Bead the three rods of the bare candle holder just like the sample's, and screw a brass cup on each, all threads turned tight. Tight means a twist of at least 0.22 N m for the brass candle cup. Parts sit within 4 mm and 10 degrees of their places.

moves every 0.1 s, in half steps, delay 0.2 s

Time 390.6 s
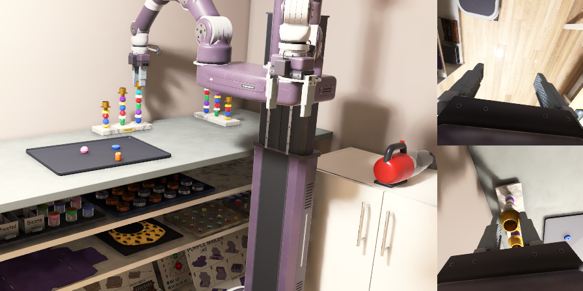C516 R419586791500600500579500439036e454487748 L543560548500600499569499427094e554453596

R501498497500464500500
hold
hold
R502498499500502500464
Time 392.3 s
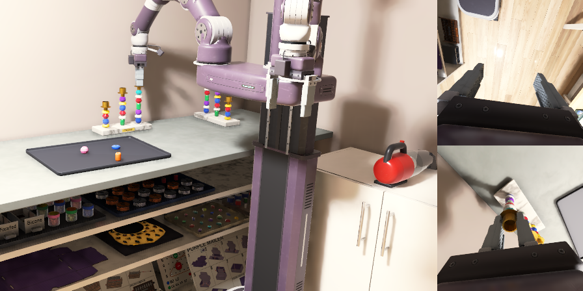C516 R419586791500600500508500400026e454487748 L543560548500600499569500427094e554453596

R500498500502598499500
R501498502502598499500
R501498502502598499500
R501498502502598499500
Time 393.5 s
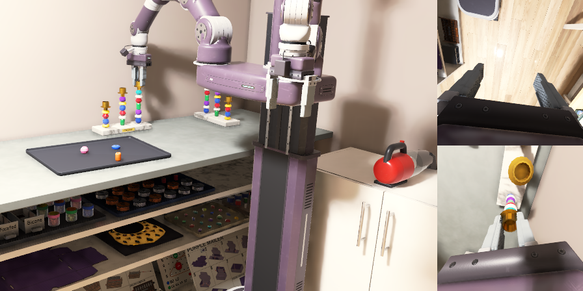C516 R419586790500600500419500559026e454487748 L543560548500600499569500427094e554453596

R503496501499592498500
R504496500502556499500
hold
R503496501499502498500
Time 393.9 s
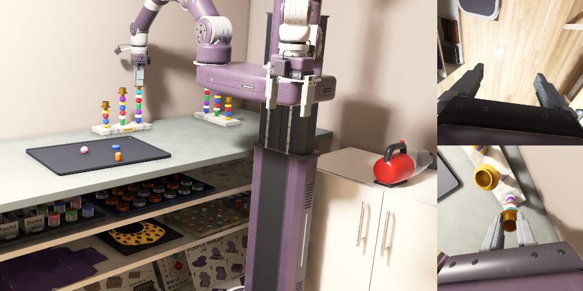C516 R418586791500600500476500597026e454487748 L543560548500600499569499427094e554453596

hold
hold
R504496500500500500510
hold
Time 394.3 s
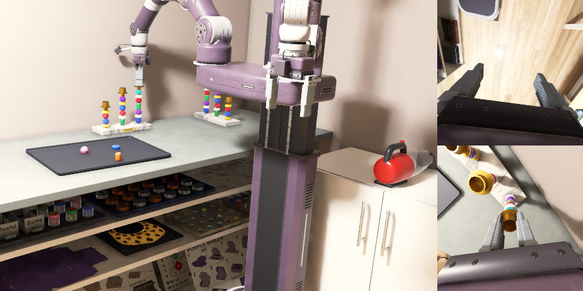C516 R418586791500600500480500598026e453488748 L543560548500600499569499427094e554453596

hold
R501500497
R501498497500492500500
R501498497500456500500
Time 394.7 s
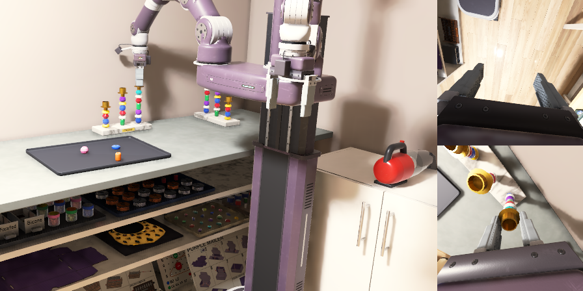C516 R419586791500600500480500598036e454487748 L543559548500600499569499427094e554453596

R501498497500418500500
R502498499500402500500
R502498499500398500500
R502498499500398500500
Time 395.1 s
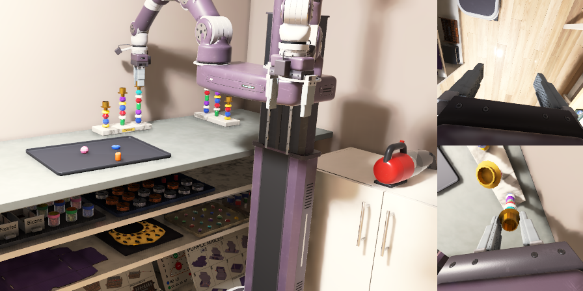C516 R419586791500600500441500581036e454487748 L543560548500600499569499427094e554453596

R501498497498400501500
R501498497498398501500
R502498499500398500500
R502498499500398500500
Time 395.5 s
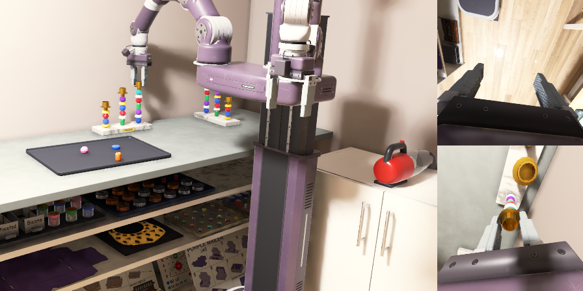C516 R419586791500600500401500515036e454487748 L543560548500600499569499427094e554453596

R502498499500398500500
R502498499500398500500
R501496497498400501500
R501496497498400501500
